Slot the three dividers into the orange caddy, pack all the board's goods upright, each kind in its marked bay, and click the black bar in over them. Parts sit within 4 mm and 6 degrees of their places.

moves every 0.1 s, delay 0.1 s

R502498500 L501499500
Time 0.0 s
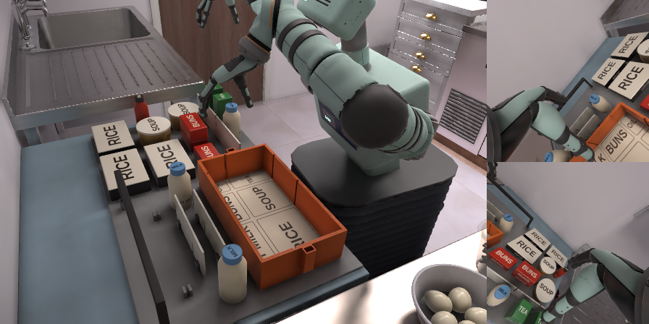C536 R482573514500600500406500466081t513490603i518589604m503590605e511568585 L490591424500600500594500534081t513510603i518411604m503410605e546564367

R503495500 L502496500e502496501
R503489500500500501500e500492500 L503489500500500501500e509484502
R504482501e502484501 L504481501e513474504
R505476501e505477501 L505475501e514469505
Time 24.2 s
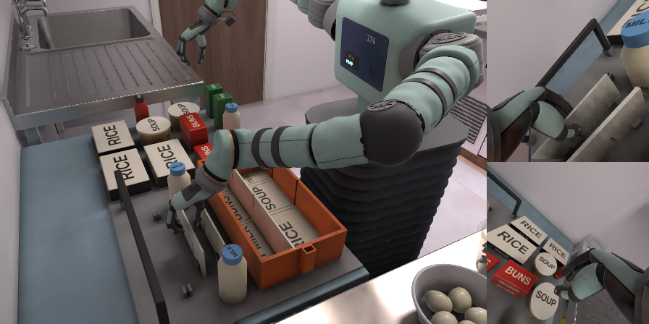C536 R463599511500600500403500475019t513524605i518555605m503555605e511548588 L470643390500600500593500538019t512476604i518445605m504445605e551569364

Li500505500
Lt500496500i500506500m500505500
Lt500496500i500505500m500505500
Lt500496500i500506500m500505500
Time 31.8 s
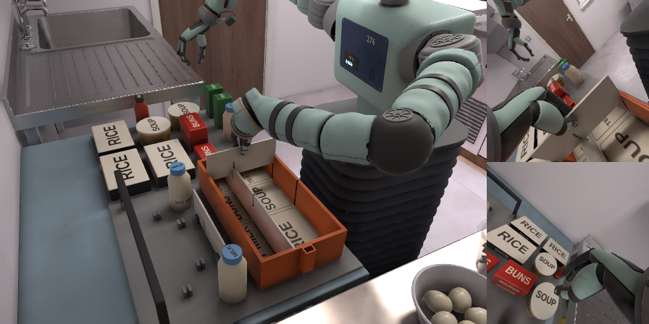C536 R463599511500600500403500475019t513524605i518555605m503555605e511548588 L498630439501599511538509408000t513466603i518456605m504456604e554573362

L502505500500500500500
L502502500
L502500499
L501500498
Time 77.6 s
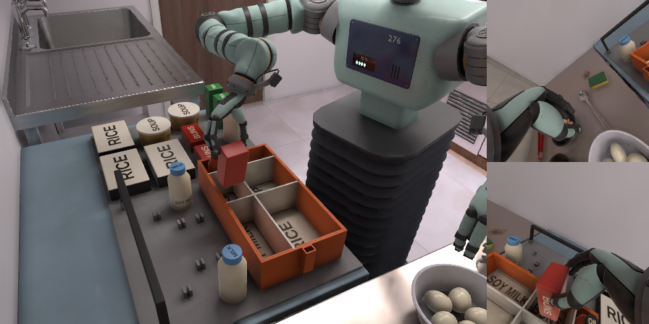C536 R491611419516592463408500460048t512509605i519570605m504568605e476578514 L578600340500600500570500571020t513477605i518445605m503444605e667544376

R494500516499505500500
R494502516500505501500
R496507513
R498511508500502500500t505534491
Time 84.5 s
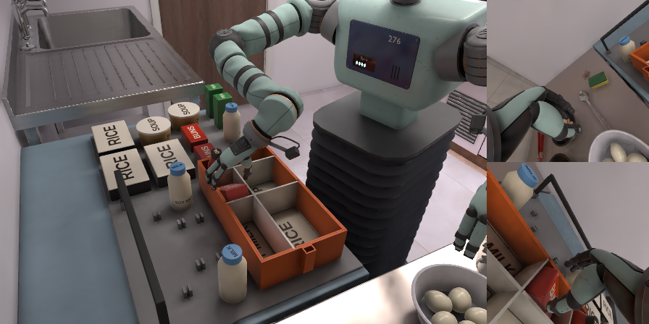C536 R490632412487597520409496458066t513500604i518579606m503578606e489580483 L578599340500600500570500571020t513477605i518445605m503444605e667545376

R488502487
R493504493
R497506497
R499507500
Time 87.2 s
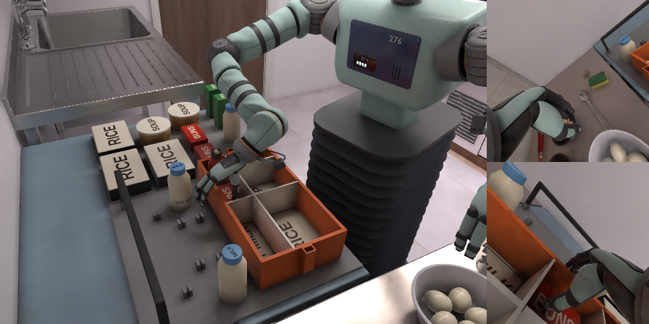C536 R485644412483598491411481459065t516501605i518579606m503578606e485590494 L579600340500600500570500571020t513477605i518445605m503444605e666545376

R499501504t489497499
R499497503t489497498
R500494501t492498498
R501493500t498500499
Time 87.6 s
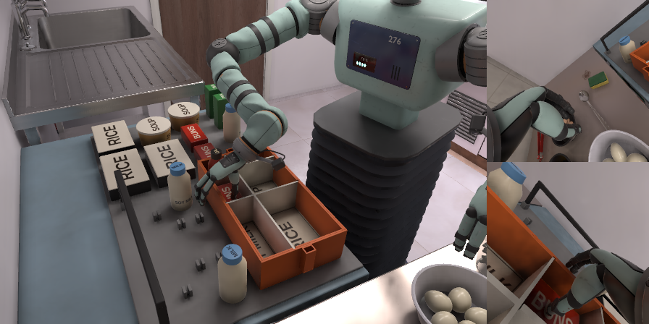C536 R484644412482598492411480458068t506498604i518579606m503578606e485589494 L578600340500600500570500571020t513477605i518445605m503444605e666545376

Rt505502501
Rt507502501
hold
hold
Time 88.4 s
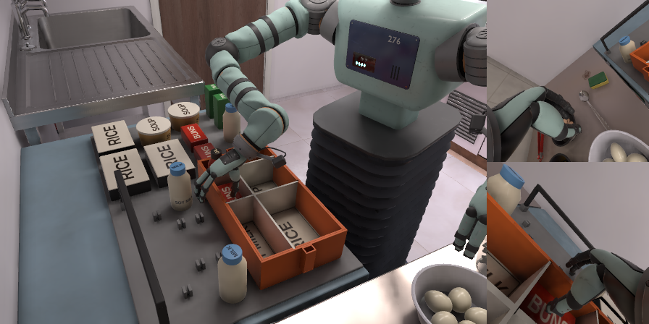C536 R484640412481598492412479458066t512500604i518579606m503578606e485588494 L578599340500600500570500571020t513477605i518445605m503444605e667545376

R500479502
R500481501e498489499
R500486501e499491499
R500491501e499495499
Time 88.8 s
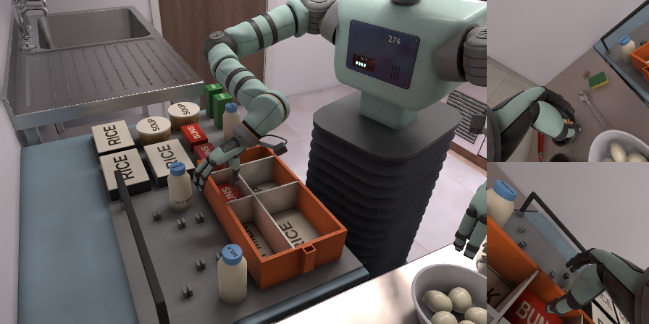C536 R484632412481598491412479458066t513500604i518579606m503578606e484583494 L578599340500600500570500571020t513477605i518445605m503445605e667544376

R500495501
hold
hold
hold
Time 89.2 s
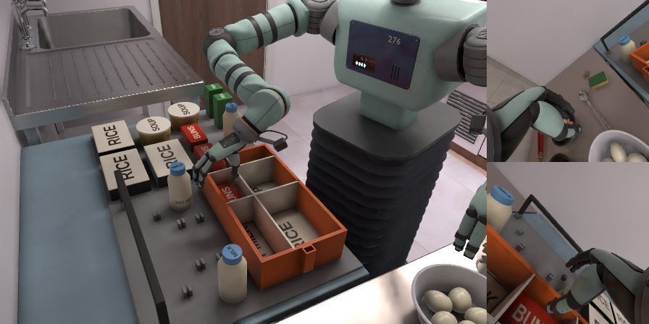C536 R484631412481598492412479458066t513500604i518579606m503578606e483583494 L578599340500600500570500571020t513477605i518445605m503444605e667545376

Rt500499500i500502499
Rt500492499i500510497m500506498
Rt500480494i500521491m500517494
Rt499475489i500527487m500524490
Rt499477487i500522487m500523489
Rt500486489m500518490
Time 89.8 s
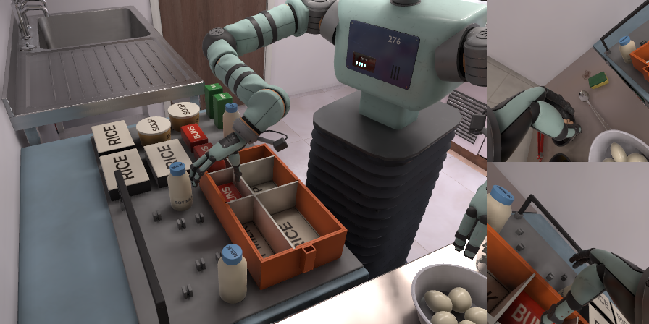C536 R484631412481598492412479458081t512479598i518602596m503597599e483583494 L578599340500600500570500571020t513477605i518445605m503444605e667545376

hold
hold
hold
R501495502t500504504i500495504m500495504
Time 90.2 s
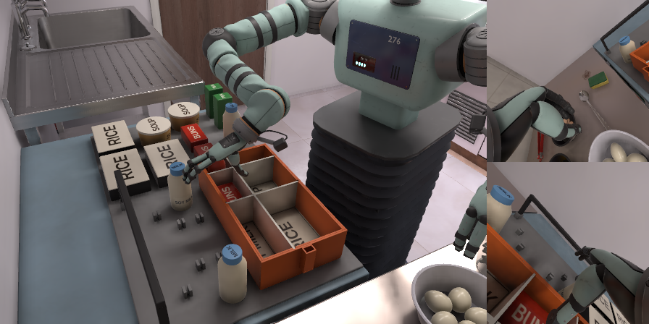C536 R484631412481598492412479458081t512469590i518610590m503611591e483583494 L578599340500600500570500571020t513477605i518445605m503444605e667545376

R500492502
R499487502i500495504m500495504
R498482503t500503502i500497502m500497502
R492481508
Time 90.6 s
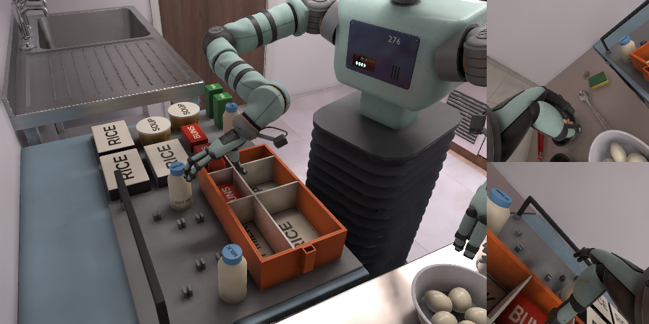C536 R484627412481598492412479458081t512473593i518605594m503606595e482580495 L578599340500600500570500571020t513477605i518445605m503444605e667545376

R485483515501500500500t500503501i500497502m500498501
R475487523502500499500t500499499i500500501m500499500
R466490530502500498500t500503502i500498502m500498501
R458493537503500498500t501513507i500491504m500494502e489489539
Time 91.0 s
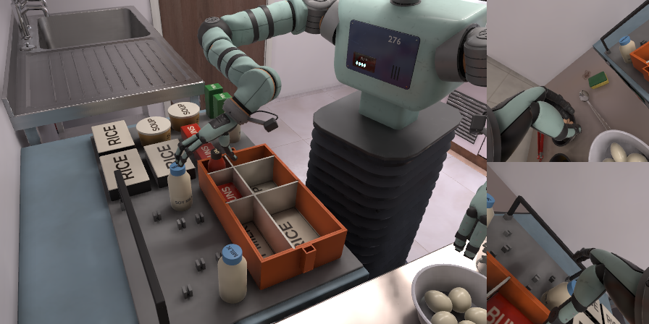C536 R475621420482598493411481458081t512475594i518603595m503604596e478576506 L578600340500600500570500571020t513477605i518445605m503445605e667545376

R454495541503501499500t500501500i500498500m501500500e491488543
R452497543503501499500t500497498i500503498m500502499
R452500543504500498500m500504499
R452504542504500498500
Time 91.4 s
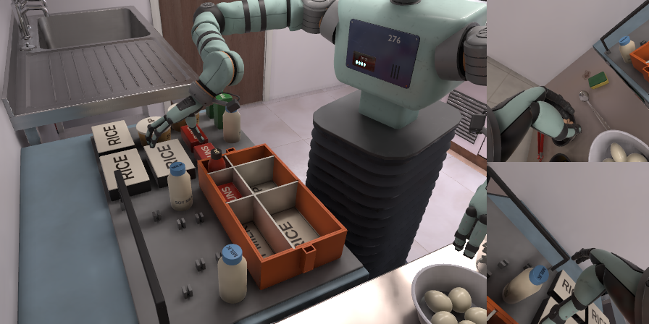C536 R455620438485599498411485457081t513477595i518602596m503603596e475572526 L578599340500600500570500571020t513477605i518445605m503445605e667544376

R453507541503501499500
R454512540503501499500
R454515540503500499500
R455519540503500499500
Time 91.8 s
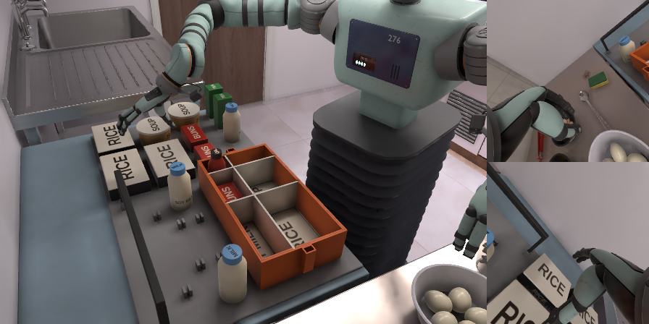C536 R434624456487599504410490457081t513475594i518604595m503604596e476572538 L578599340500600500570500571020t513477605i518445605m503444605e667544376

R456522540503500499500e502503511
R457522538503500499500
R459520536503501499500
R466518530
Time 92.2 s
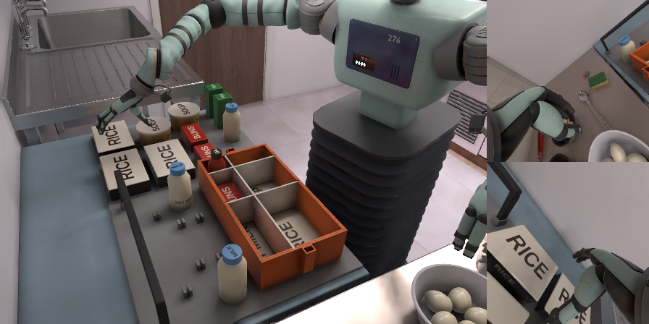C536 R414634473490599509410495457081t513475594i518604595m503604596e477574542 L578599341500600500570500571020t513477605i518445605m503445605e667544376

R474514524502500500500
R483510516
R491505509
R496501504
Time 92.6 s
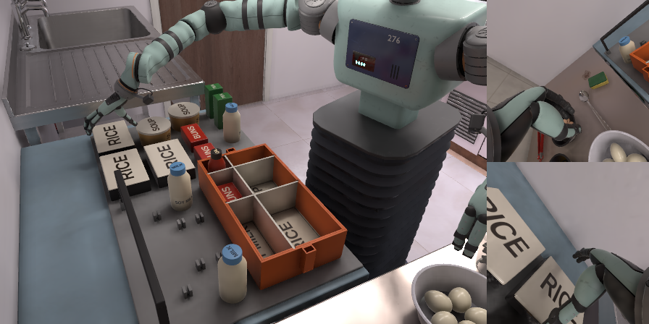C536 R404640482491599511410496457081t513475594i518604595m503604596e477577541 L578599341500600500570500571020t513477605i518445605m503444605e667544376

hold
hold
hold
hold
hold
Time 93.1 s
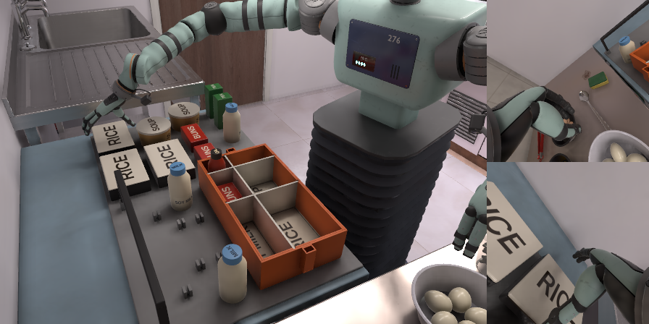C536 R403641483490599511410496457081t513475594i518604595m503604596e477577540 L578599341500600500570500571020t513477605i518445605m503444605e667544376

R502498500
hold
R502498500
hold
hold
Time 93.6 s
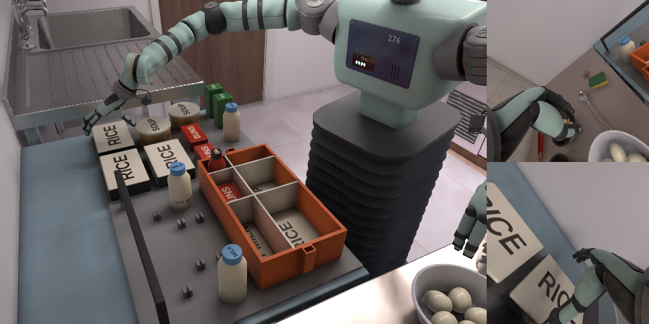C536 R403641482490599511410496457081t513475595i518603595m503604596e477577541 L578599341500600500570500571020t513477605i518445605m503444605e667544376

Rt500501501i500497502m500497502
Rt500502502i500499501m500499501
Rt500509505i500493504m500495502
Rt500502501i500498501m500498501
Rt500508504i500494503m500496502
Rt500497498i500502499m500500501
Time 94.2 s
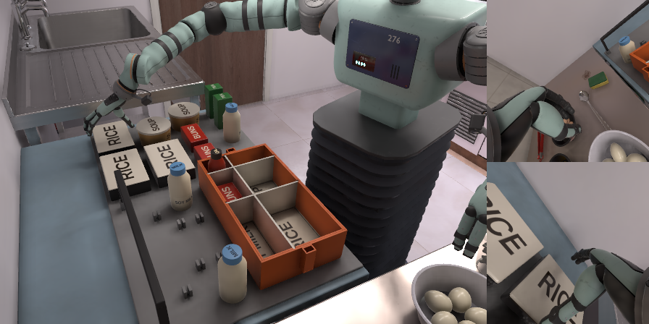C536 R403641482490599511410496457081t513482599i518598598m503600599e477577541 L578599341500600500570500571020t513477605i518445605m503444605e667544376

R501499501t500504502i500497502m500498501
R501503501t500496498i500503499m500501500
R500507501
R500513501
R501518502
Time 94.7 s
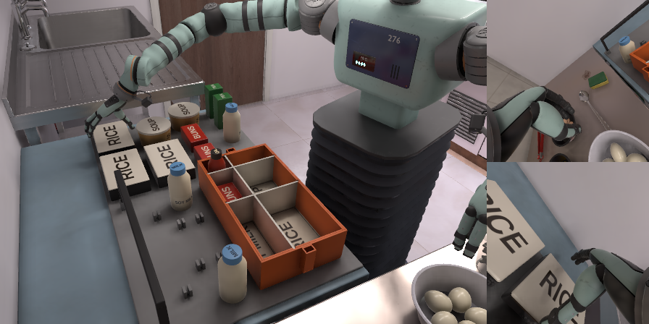C536 R403643483490599511410496457081t513479597i518600598m503600599e477580540 L578599341500600500570500571020t513477605i518445605m503444605e667544376

R501518502
R501515501500500500500
R501510501
R501505500
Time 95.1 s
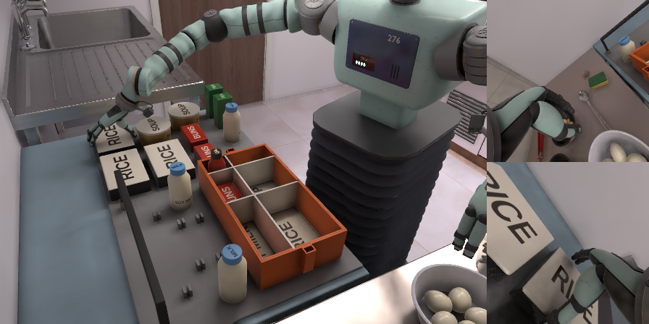C536 R403651483491599511410497457081t513478597i518600598m503600599e477583538 L578599341500600500570500571020t513477605i518445605m503444605e667544376

R501502500
hold
hold
hold
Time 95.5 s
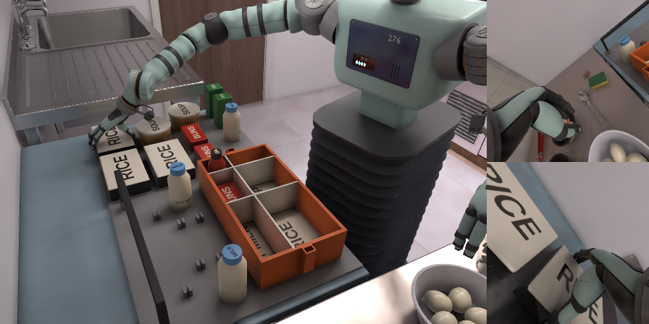C536 R403653483491599511410496457081t513478597i518600598m503600599e478584537 L578599340500600500570500571020t513477605i518445605m503444605e667544376

hold
R500498501
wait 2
Ri500496502m500497502
Ri500494504m500495503
Rm500495503
Ri500500499m500495503
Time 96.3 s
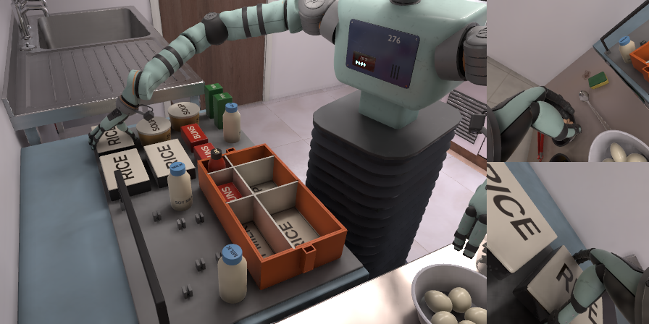C536 R403652483491599511410496457081t513478597i518598599m503596602e478584537 L578599340500600500570500571020t513477605i518445605m503444605e667544376

Rt500506503i500494502m500499500
Rt500517506i500487504m500495500
Rt501529508i500480506m500490501
Rt501530508i499478506m500489502
Rt501529507i499478506m500488502
hold
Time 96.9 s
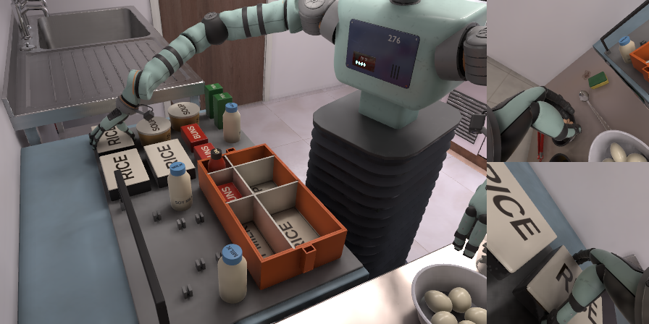C536 R403652483491599511410496457081t513482599i518596600m503595602e478584537 L578599340500600500570500571020t513477605i518445605m503444605e667544376

hold
hold
R500499501
R500498501499501499500
R500497502498501499500
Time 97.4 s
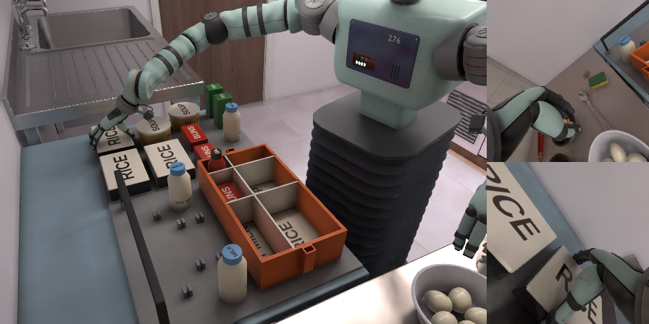C536 R403652483491599510410497457081t513482599i518595600m503594602e478584537 L578599340500600500570500571020t513477605i518445605m503445605e667544376

R500495502497500499500
R500492503495500497500
R500489504492500496500
R499487506490500495500
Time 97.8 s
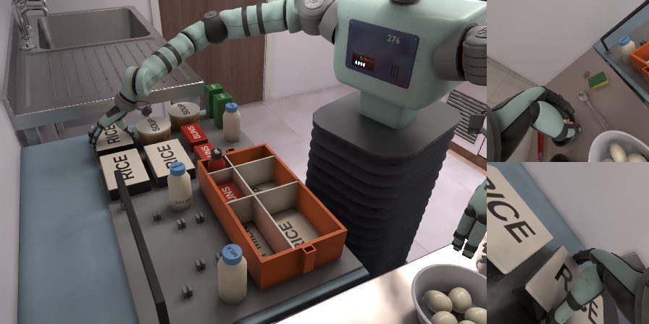C536 R402650484495600503410497457081t514482599i518595600m503594602e478583540 L578599341500600500570500571020t513477605i518445605m503444605e667544376

R498484508488500494500
R497483508487500494500t500527506
R497483509487500494500
R497482509487500494500
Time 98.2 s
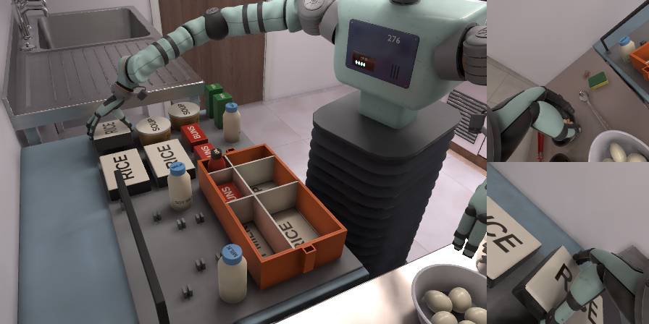C536 R401644486504599484409497458081t513482599i517595600m503594602e479582545 L578599341500600500570500571020t513477605i518445605m503444605e667544376

R497480509488500495500
R498479509489500495500
R498479509490500495500
R498481507491500496500
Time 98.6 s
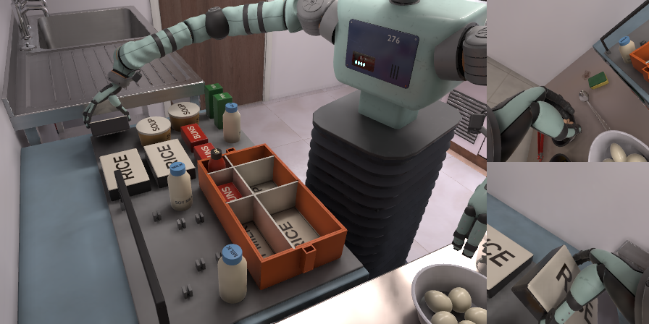C536 R400636490512594467409497458081t513482599i517595600m503594602e480583548 L578599341500600500570500571020t513477605i518445605m503444605e667544376

R498484506493500497500t499526506m500488502
R499488505495500497500
R500492503497500498500
hold
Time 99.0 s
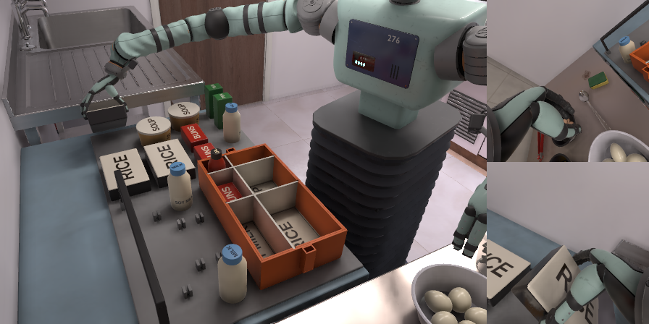C536 R399632491516590459409497458081t513482599i517595600m503594602e480583547 L578599341500600500570500571020t513477605i518445605m503444605e667544376

hold
hold
hold
R502496501
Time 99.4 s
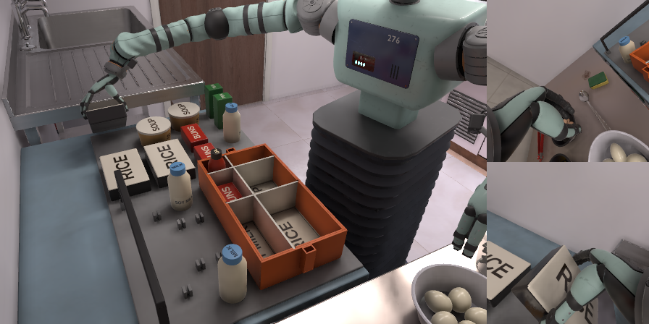C536 R399632491516590459409497458081t513482599i517595600m503594602e480583547 L578599341500600500570500571020t513477605i518445605m503444605e667544376

Rt499526506i501478506
R502496500
hold
hold
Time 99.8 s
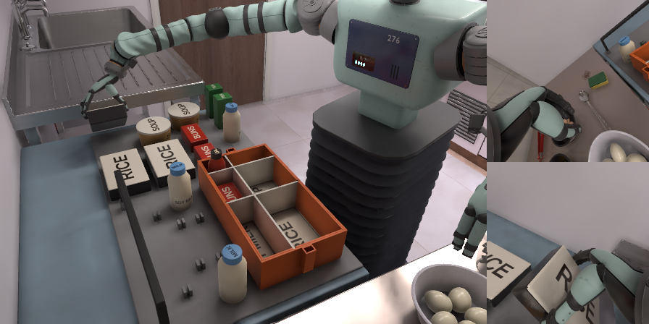C536 R399631491516590459409497458081t512482599i518595600m504594602e480583548 L578599341500600500570500571020t513477605i518445605m503445605e667544376

R502497501
R502496501
R502490501
R502482500t501525506m500487502
R502470500e499483504
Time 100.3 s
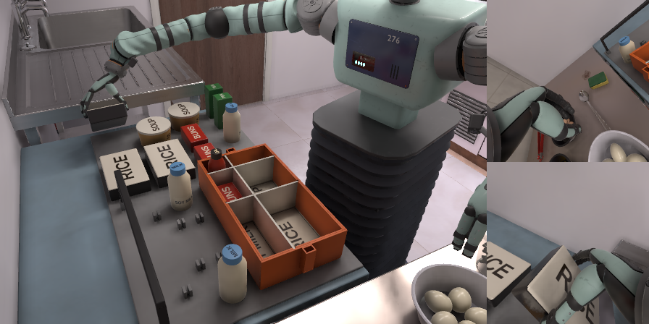C536 R399629491516590459409497458081t512482599i518595600m504594602e480581549 L578599341500600500570500571020t513477605i518445605m503444605e667544376

R502459501e498478504
R502453500e499478503
R502451499e500478501
R505455497
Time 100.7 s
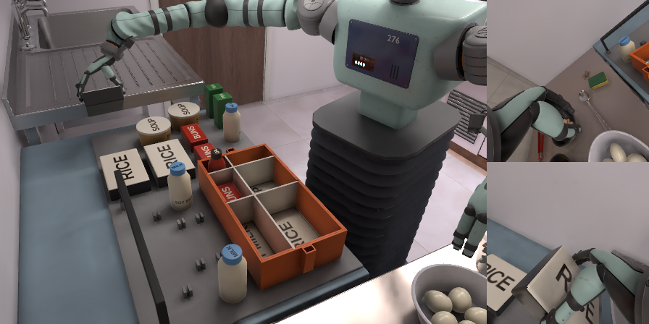C536 R399613491516590459409497459081t512482599i518595601m504594603e479571551 L578599341500600500570500571020t513477605i518445605m503444605e667545376

R510459494
R516467491t502524506m499487502
R520473487501500501500
R526481482
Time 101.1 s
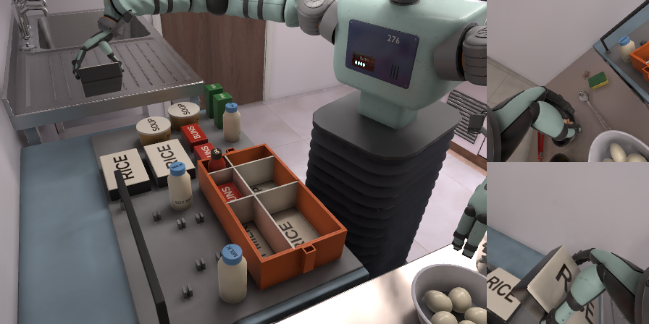C536 R404597488516590459409497459081t513482599i518595601m504594603e481564555 L578599341500600500570500571020t513477605i518445605m503445605e667545376

R532486477
R536491474
R538494473500500500500
R539496473
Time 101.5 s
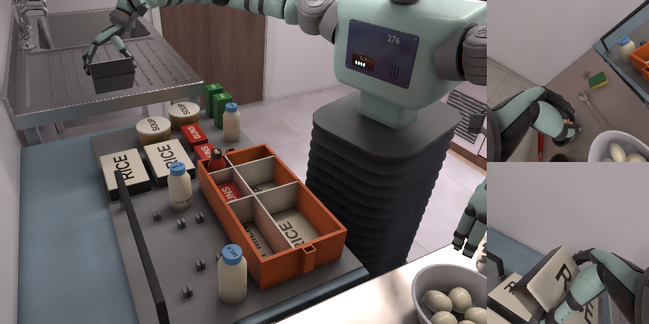C536 R417593477515590460409497459081t514482599i518595601m503594603e483559559 L578599341500600500570500571020t513477605i518445605m503445605e667545376

R539496473501500500500
R538496473
R539496472501499500500
R539495472t499524505i499477505
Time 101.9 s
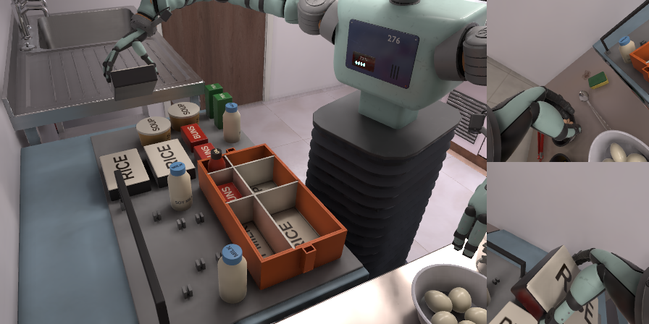C536 R434593465514591461409497459081t514482599i518595601m503594603e483558558 L578599341500600500570500571020t513477605i518445605m503444605e667545376

R539495473e494498487
R538496473500500501500e494498485
R538497473501500501500
R538499473
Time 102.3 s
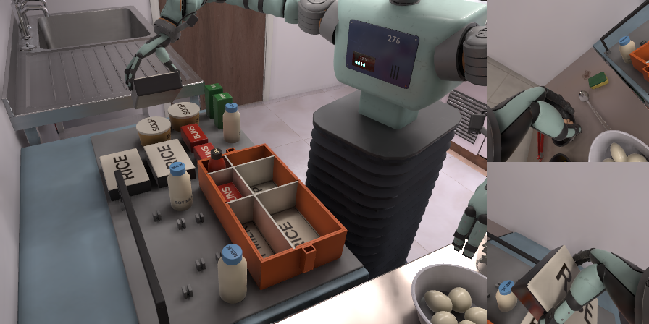C536 R451592452513591461409496459081t514483599i517595600m503594603e480557551 L578599340500600500570500571020t513477605i518445605m503445605e667544376

R538500473t498523505i501477505
R538501473
R537503474501499500500
R537504474
